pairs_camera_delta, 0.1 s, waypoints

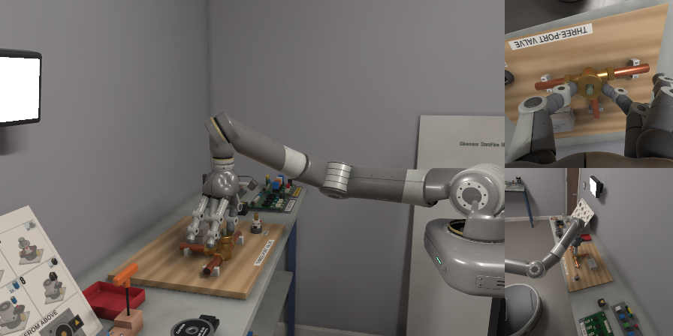R -78 171 1154, 1 98 21, -48 19 -86, 44, tips 0 -33 176, 30 113 166, 0 34 178, -30 114 165. Base. Camera 1379, -1 -98 -21

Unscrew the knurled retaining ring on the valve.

position x=+0 y=-1 z=-1 rotation rx=+0.3 ry=+2.5 rz=+0.3 grip=-3 index index_x=+0 index_y=+0 index_z=+0 middle middle_x=+0 middle_y=-1 middle_z=+0 ring ring_x=+0 ring_y=+0 ring_z=+0 | base forward=+0 left=+0 turn_left=+0.0
